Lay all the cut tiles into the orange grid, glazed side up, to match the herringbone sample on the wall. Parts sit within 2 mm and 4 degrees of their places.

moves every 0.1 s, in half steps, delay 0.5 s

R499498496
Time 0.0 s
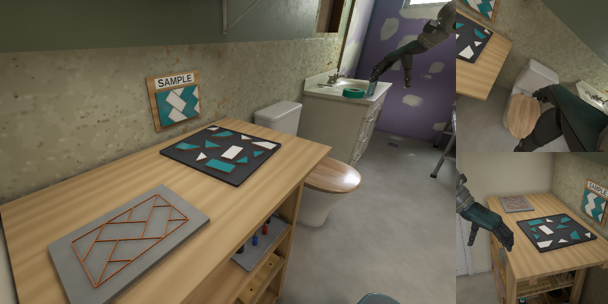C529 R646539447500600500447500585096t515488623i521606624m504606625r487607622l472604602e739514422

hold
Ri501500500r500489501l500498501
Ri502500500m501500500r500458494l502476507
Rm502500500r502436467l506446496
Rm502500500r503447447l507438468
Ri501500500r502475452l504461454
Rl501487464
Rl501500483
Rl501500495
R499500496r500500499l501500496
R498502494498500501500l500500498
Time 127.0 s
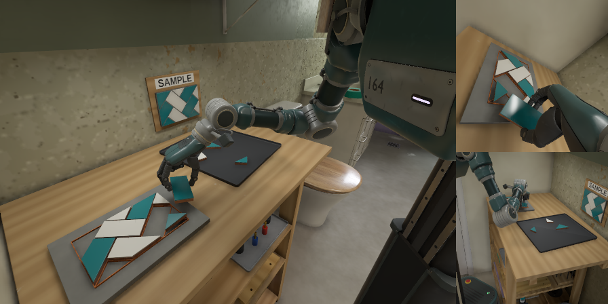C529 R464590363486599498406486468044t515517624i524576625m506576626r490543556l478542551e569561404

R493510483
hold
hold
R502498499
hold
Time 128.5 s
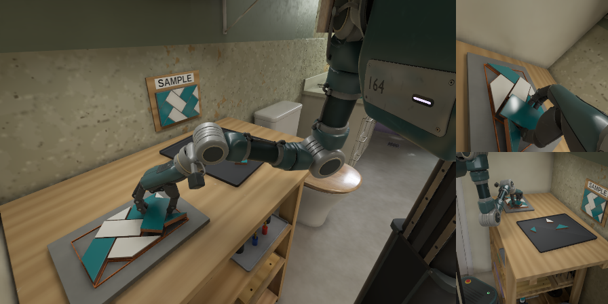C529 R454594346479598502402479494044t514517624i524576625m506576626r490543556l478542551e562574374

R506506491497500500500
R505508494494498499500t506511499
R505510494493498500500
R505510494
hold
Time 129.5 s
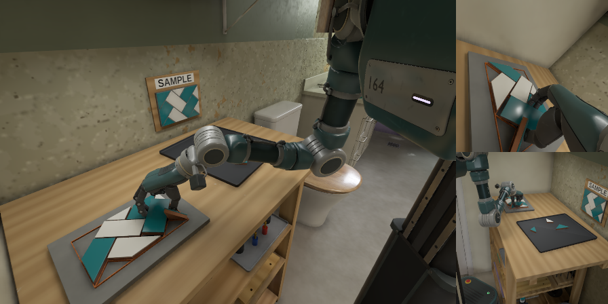C529 R454596346479598499402479494044t511518624i524576625m506577626r490543556l478542551e563574375

R505506489t509511499i499493499
R506508488502502499500
R506510488
R506512488500500500500
R510512486
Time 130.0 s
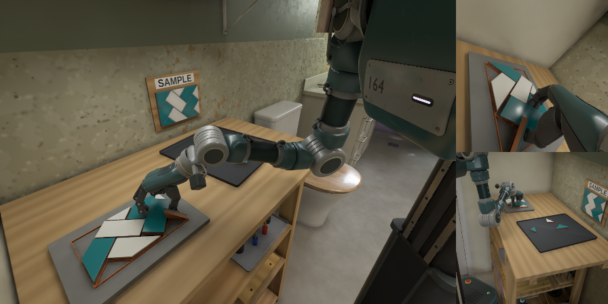C529 R454596346479598499402479494044t512517624i524576625m506577626r490543556l478542551e563574375

R510514486
R508514487494500499500
R508516487490500500500
R506516488492500499500
Rt505510499i500493499m501492498
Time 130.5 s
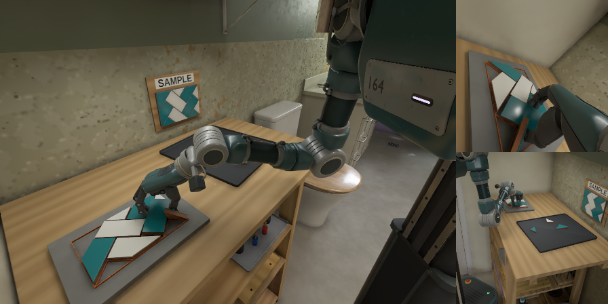C529 R454596346479598501402479494044t511518624i523576625m506577626r490543556l478542551e563574374

hold
R508514487
hold
hold
hold
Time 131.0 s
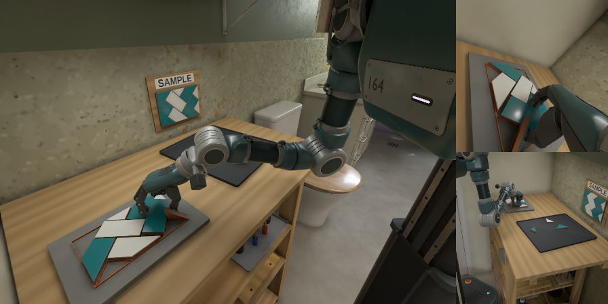C529 R454596346479598497402479495044t510518623i523577625m505578626r490543556l478542551e564574375

R507510493t508509499m500491498
R507506495
R506504498
R506502501
R507500503
R505498504
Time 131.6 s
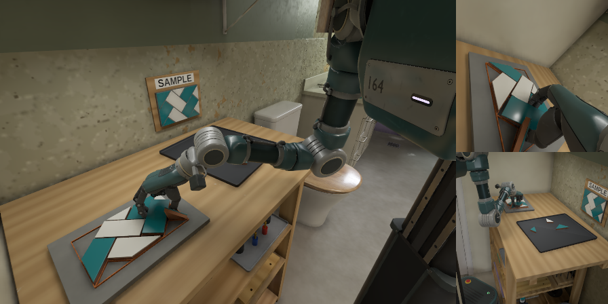C529 R454597346479598497402479495044t509519623i523578625m506578626r490543556l478542551e564574375

R504494502
R501490502t502511499m499493499
R500486500
R502484499
hold
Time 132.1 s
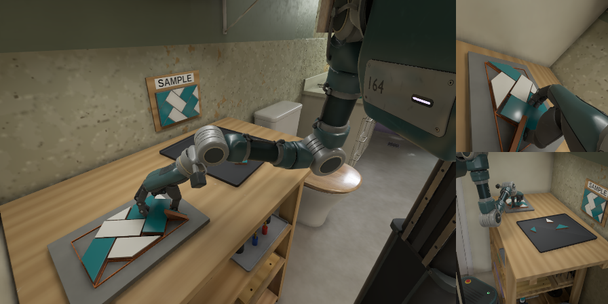C529 R454597347480598497402480495044t513518624i524577625m506577625r490543556l478542551e564574376

R502496499t499513498i499494499m500495499
hold
hold
R500498497498498501500
R501500494496496508500
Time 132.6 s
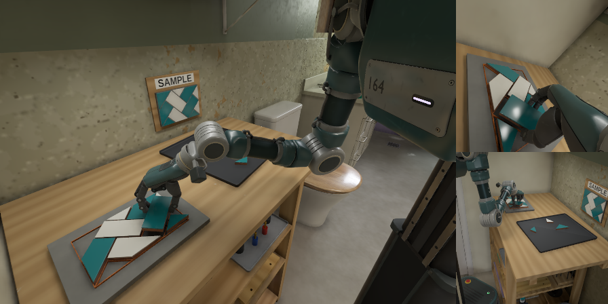C529 R454594347480598496402480495044t515517624i524576625m506576625r490543556l478542551e563574377

R501502492492494513500t500512499i500495500
R503504493495496513500
R501504494498498511500
R503506493
R503506493498500501500
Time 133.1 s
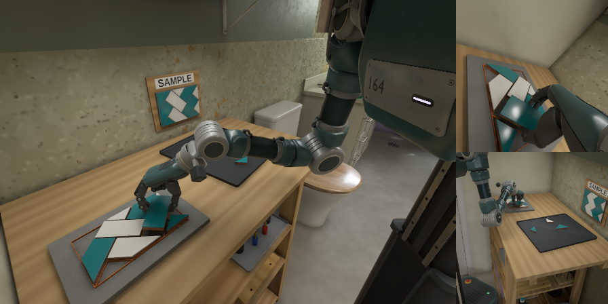C529 R454594347479598495402479494044t513517624i523576625m506576626r490543556l478542551e563574377

R504506495
R505506497
R505504497499500498500
Rt500513498
hold
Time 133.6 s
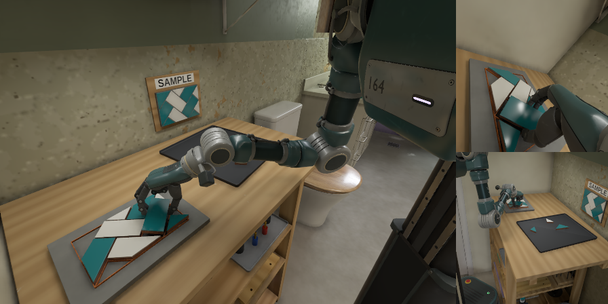C529 R454595346471595492405471492044t512517624i524576626m506576626r490543556l478542551e568573378

Rt499511498
hold
hold
R503500498
R505502497
R504502495498502501500
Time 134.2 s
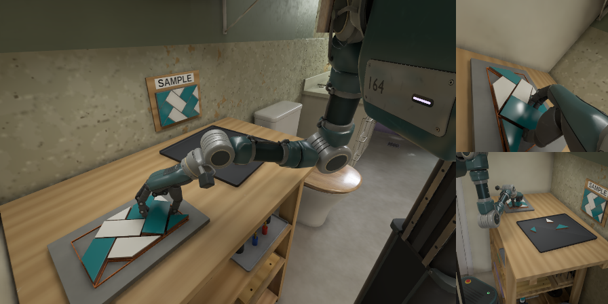C529 R454596346472596491404471493044t512517624i524577626m506577626r490543556l478542551e568573378

R505502494
hold
R504502495500500500500
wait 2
R504500495
hold
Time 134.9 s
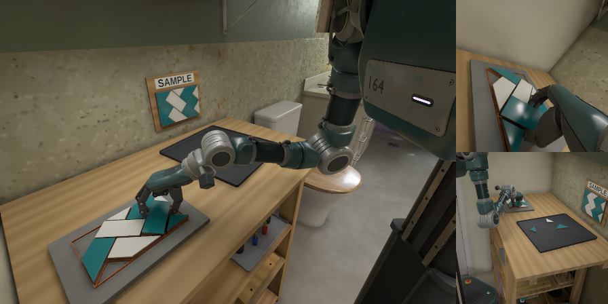C529 R454597345472595490404471494044t511518624i524577626m506577626r490543556l478542551e569573376

hold
R504500495
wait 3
Rt500508499i500495499m500495499
R503498498t500503500i500498500m500498500
Rt500499500i500501500m500501500
R504498499t500499500i500501500m500501500
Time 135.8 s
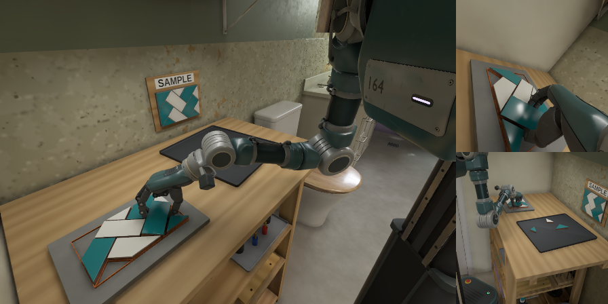C529 R454597345472595490404471495044t511518624i524577626m506577626r490543556l478542551e569574376

R503496500t500498500i500502500m500502500
R502494503t500497500i500502500m500502500
R502490503t500494500i500505500m500505500r500499501l500499501
R506484501t502489500i500510499m500510499r500499502
R509474499t503485500i500514499m500514499r500498506l500499504
R509470499t503482500i500516499m500516499r500499504l501499504
R503480493504500495500t502483499i500515499m500516500r500498507l501499506
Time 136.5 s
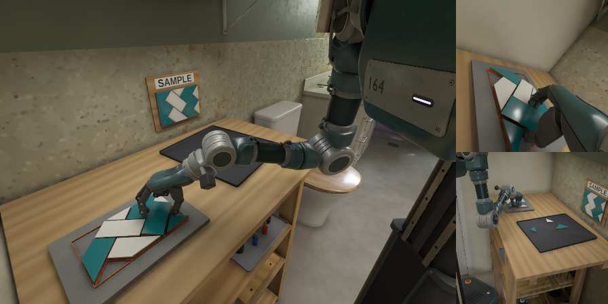C529 R455596345472595490404471495048t511517624i524579626m506580626r490543556l478542551e569573376

R492494486505502489500i500510500m500510500r500499505
R486502480507502485500t501495499l500500503
R485502479507502483500r500500502l500500502
R484502477507500483500
R485502479507500483500e447500493
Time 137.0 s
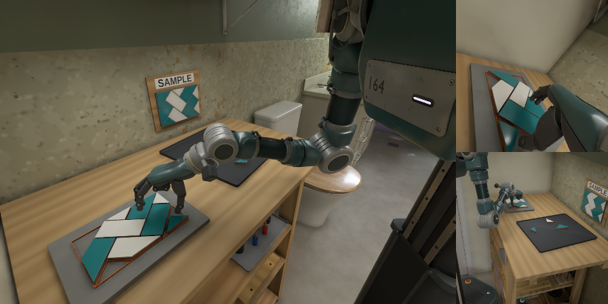C529 R456592346472595490404471494079t513501624i524594625m506594625r490541560l478540554e569573377

R490502482507500485500e453496503
R492500489506502491500e465496510
hold
hold
R503498498500500500500
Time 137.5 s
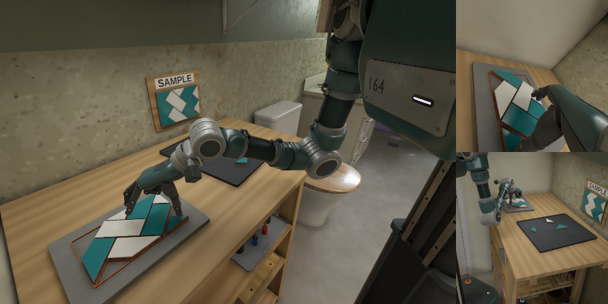C529 R453592342484599496401484494096t515490623i524604625m506604625r490540566l478539559e559575373

hold
R500500497
R499508498
R500516500
R502516499
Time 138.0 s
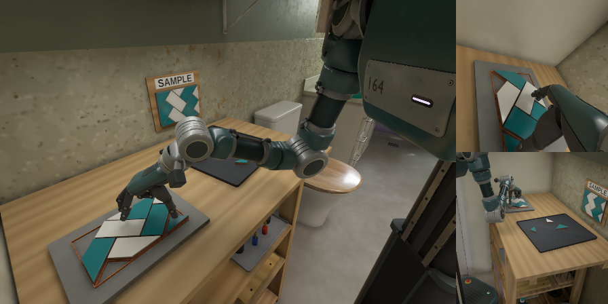C529 R452592340491600500401491495096t515490623i524604625m506604625r490540566l478539559e551574374

R502512499
hold
R500506497
hold
R499504496
R495504493t501501501
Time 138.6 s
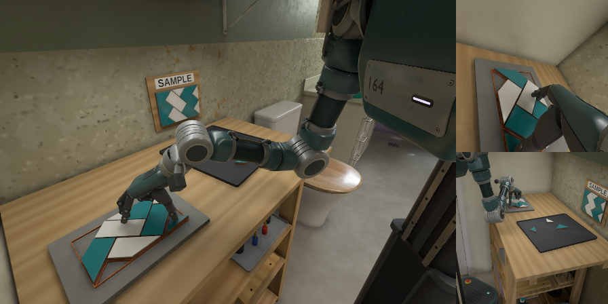C529 R451594340491600500401491495096t515490623i524604625m506604625r490540566l478539559e552574374

R494504492t502502501
R494504492
R495504493t503505501
R497506495t503506502
R498506497t503506502
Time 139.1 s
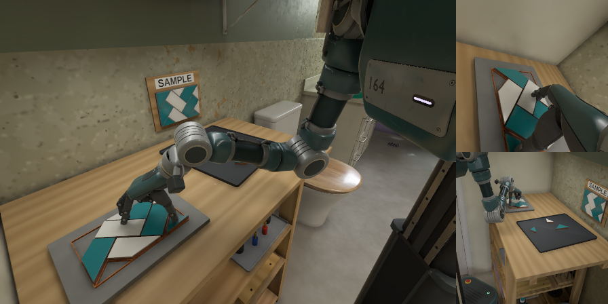C529 R451595339492600500400492495096t514488623i524604625m506604625r490540566l478539559e551574373

R497504500t502505501
R498502504
R498502504t501506501
R498500504
R498498501t499505501
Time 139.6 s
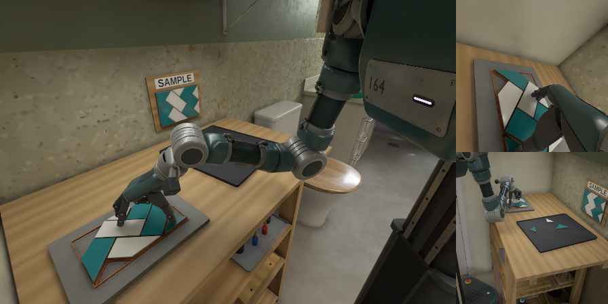C529 R449596338492600500400492495096t515488623i524604625m506604625r490540566l478539559e550574372

R498492501
R496478505t498503500
R494464512t498500500
R489460520t499497500
R489466522t499496500
